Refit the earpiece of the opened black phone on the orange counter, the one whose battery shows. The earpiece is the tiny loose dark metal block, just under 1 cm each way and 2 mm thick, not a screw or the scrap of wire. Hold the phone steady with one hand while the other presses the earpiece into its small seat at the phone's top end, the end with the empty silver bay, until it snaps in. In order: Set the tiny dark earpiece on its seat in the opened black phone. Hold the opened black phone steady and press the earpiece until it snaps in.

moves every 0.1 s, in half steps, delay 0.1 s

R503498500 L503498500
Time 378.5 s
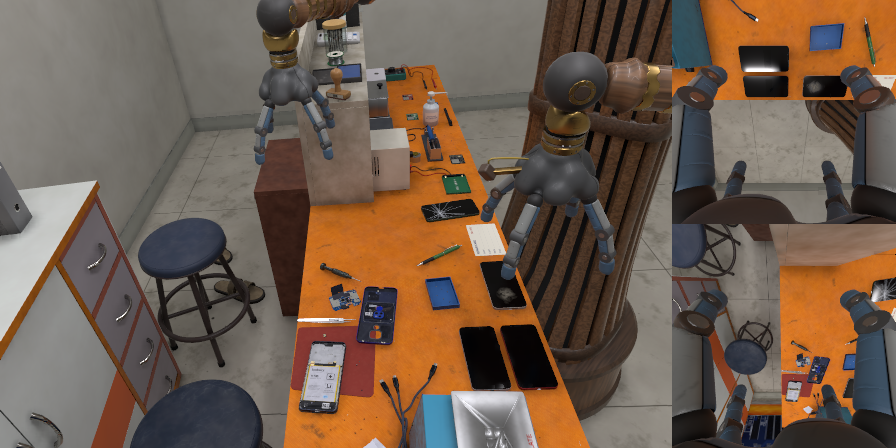C536 R465629512500600500569500428195t500390679i609500679m500609679r391500679e514565605 L579640418500600500431500572195t500610679i610500679m500390679r390500679e683575414

Ri503500499r497500499
Ri513500494r487500494
Ri523500489r477500489
Ri526500486r474500486
Ri521500486r479500486
Ri514500489r486500489
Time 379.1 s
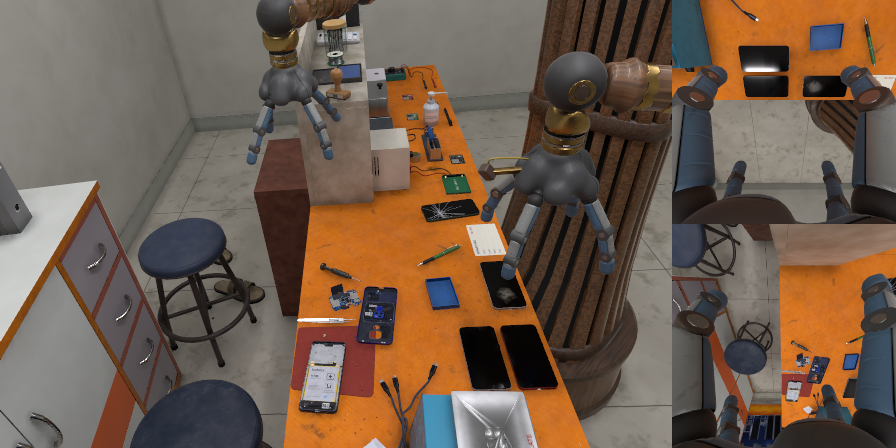C536 R465629512500600500569500428195t500390679i639500664m500609679r361500664e514565605 L579640418500600500431500572195t500610679i610500679m500390679r390500679e683574414

Ri505500495r495500495
Ri505500496r495500496
Rt500501500i506500495r494500495 Lt500499500i499500500m500501500r501500500
R505494491500502500500t500506500m500494500 L496496498500500503500t500495500i495500500m500505500r505500500
R507490474500508500500t500511500i504500496m500489500r496500496 L486490493501500507500r505500500
R510484450500514500500t500511500m500489500 L473480483502500512500t500496500i495500500m500505500r505500500
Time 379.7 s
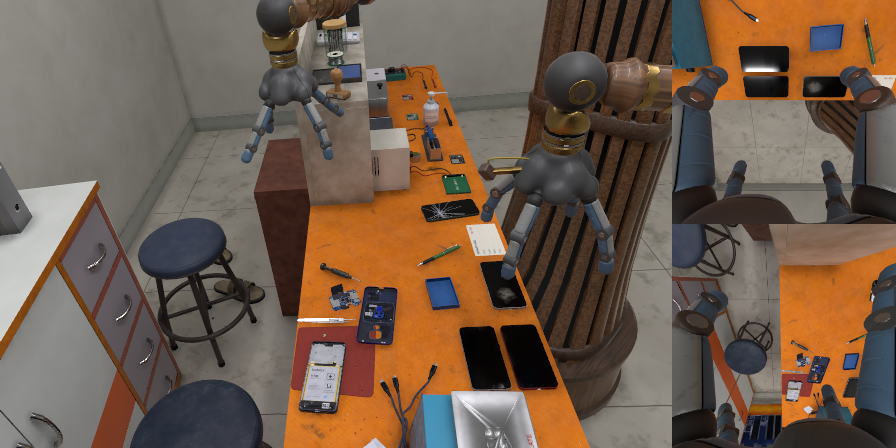C536 R466629511500600500568500427191t500395679i645500659m500605679r355500659e513565602 L578639418499600500431499572193t500606679i606500679m500394679r394500679e683575414

R514478426500520500500t500509500m500489500 L458472475501502517500t500497500i496500500m500504500r505500500
R515474409501524502500t500506500m500489500 L447466471500502521500t500497500i495500500m500505500r505500500e487490487
R516472401501526502500t500505500m500489500 L441462466501502523500t500497500i496500500m500504500r504500500e487488487
R517470399498526501500t500505500m500489500 L436458465502502527500t500497500i496500500m500504500r504500500e485492492
R517470399498526501500t500507500m500489500 L435456466502502527500t500497500i496500500m500504500r504500500e486494493
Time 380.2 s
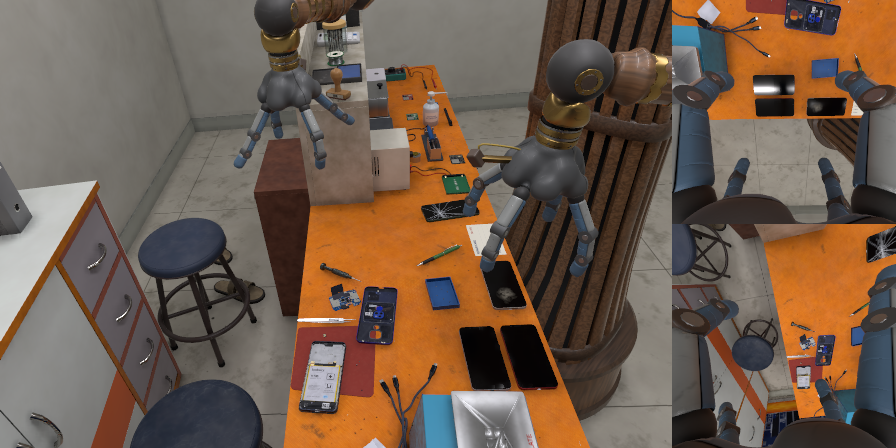C536 R469623488500600501551501414160t500408679i642500661m500587679r358500661e508563582 L563631410482598501433487573180t500601679i599500679m500401679r401500679e680572412

R516470401498526501500t500508500m500489500 L436456467502502527500t500497500i496500500m500504500r504500500e484494493
R516470401498528501500t500508500m500489500 L436458467500502528500t500497500i496500500m500504500r504500500e484494493
R516470401498528501500t500508500m500489500 L435458466500502528500t500496500i496500500m500504500r504500500e482494494
R519470401498526501500t500508500m500489500 L433458467500502528500t500496500i496500500m500504500r504500500e478494495
R516470401498526501500t500508500m500488500 L434458464500500528500t500497500i496500500m500504500r504500500e478494495
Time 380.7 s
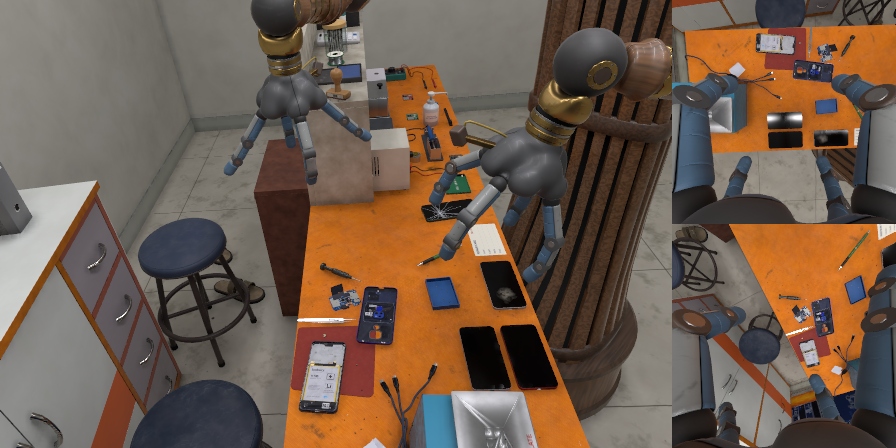C536 R473615460500600501526501404131t500420679i642500661m500571679r358500661e505557556 L544619401459591504440470574168t500595679i593500679m500407679r407500679e675570409

R516472401498526501500t500508500m500488500 L435458466502500527500t500497500i496500500m500504500r504500500
R514470402498526501500t500508500m500488500 L435458466502502527500t500497500i496500500m500504500r504500500
R517470402498526501500t500511500m500487500 L433458467500502528500t500496500i496500500m500504500r504500500e471492496
R515470406497526503500t500512500m500487499 L439460470499500527500t500496500i496500500m500504500r505500500e472492495
R513472413497524503500t500512500m500487494 L447464474501500523500t500496500i496500500m500504500r505500500e473492496
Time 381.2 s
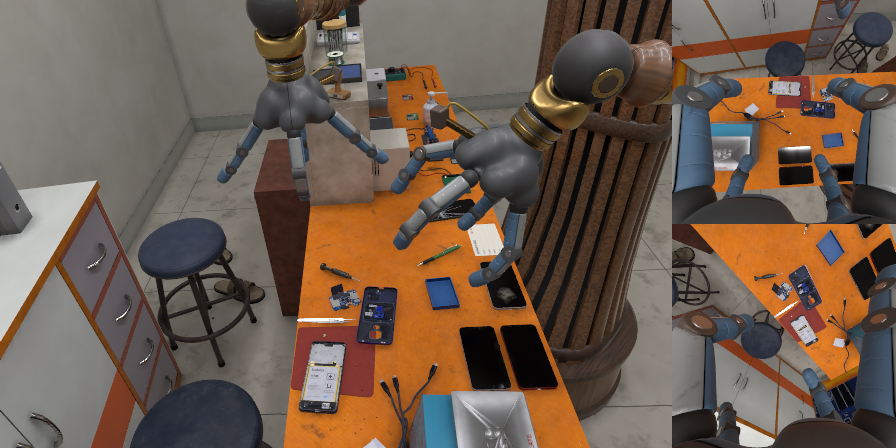C536 R476608435501600501503501400102t500433679i642500661m500555679r358500661e507548535 L526609392440580505449457575158t500590679i588500679m500412679r413500679e670569408

R510478431498520501500t500513500m500487489 L461474481500500518500t500497500i495500500m500505500r505500500e477496498
R508484454498512501500t500513500m500489487 L473482489499500514500t500497500i495500500m500505500r505500500
R505490478497506503500t500513495m500488490 L486488496499500508500t500496500i495500500m500505500r505500500
Rt500513489m500489494 Lt500496500i495500500m500505500r505500500
Rt500511487m500490497 Lt500496500i495500500m500505500r505500500
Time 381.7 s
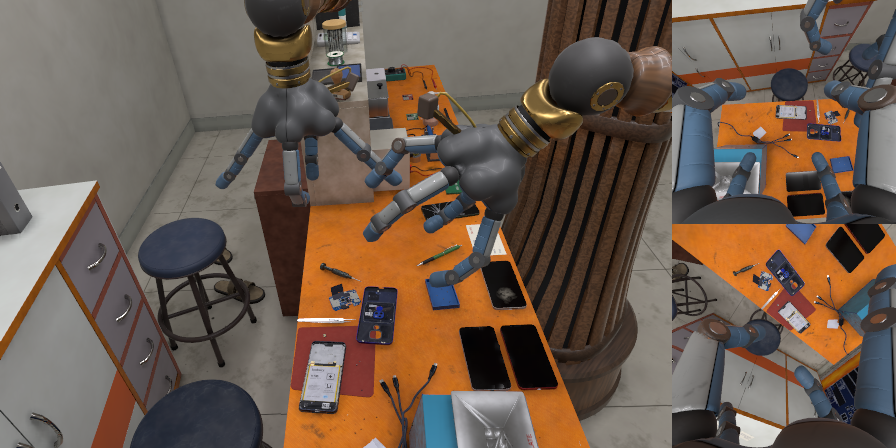C536 R479604418500600500487500401057t500456676i642500661m500533665r358500661e511540518 L516603386430571506456450575145t500584679i580500679m500420679r421500679e666568408

R499498506500500500500t500511489m500490499 Lt500496500i495500500m500505500r505500500
Rt500510494m500489500 L500500503t500496500i495500500m500505500r505500500
Rt500508497m500495500 Lt500496500i495500500m500505500r505500500
Rt500505499m500495499 Lt500496500i495500500m500505500r505500500
R501498504t500504500 Lt500496500i495500500m500505500r505500500
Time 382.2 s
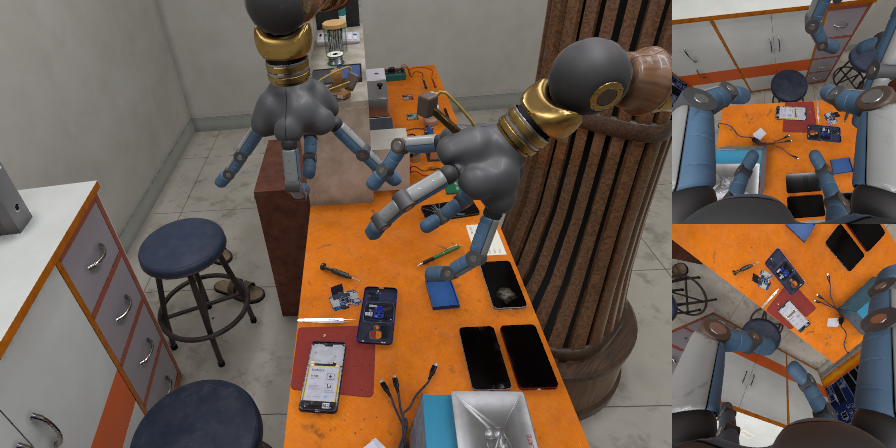C536 R479604418500600500487500401028t500471663i642500661m500519663r358500661e511539518 L516603386429571506456450575133t500578679i574500679m500426679r427500679e666568408

Rt500504500 Lt500496500i495500500m500505500r505500500
R501502504t500506500m500499500 L501500504t500495500i495500500m500505500r505500500
R501508504t500505500e501500492 L501508504t500495500i495500500m500505500r505500500e492504496
R503516503t500505500e501510492 L501516502t500495500i495500500m500505500r505500500e492514496
R501524504t500501499m500499499e502520490 L501524502t500495500i495500500m500505500r505500500e492524496
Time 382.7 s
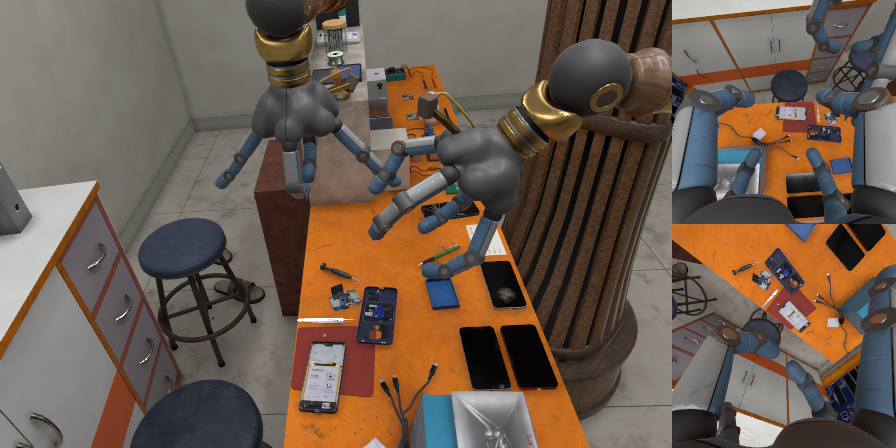C536 R479605418500600500487500401018t500479663i642500661m500517663r358500661e511540518 L516604386429571506456450575118t500571679i567500679m500433679r434500679e666569408

R501532502t500503497i502500498m500494496r498500498e504528489 L500532503t500495500i495500500m500505500r505500500e490530498
R501540504t500501500i504500496m500499500r496500496e504534489 L501540504t500495500i495500500m500505500r505500500e492536499
R501544504t500503499i503500497m500496498r497500497e505536491 L503544503t500495500i495500500m500505500r505500500e493540501
R501548504t500506497i499500500m500493495r501500500e505538491 L503548503t500495500i495500500m500505500r505500500e491540502
R503544503t500507495i495500504m500490493r505500504e504536489 L500544503t500495500i495500500m500505500r505500500e492538499
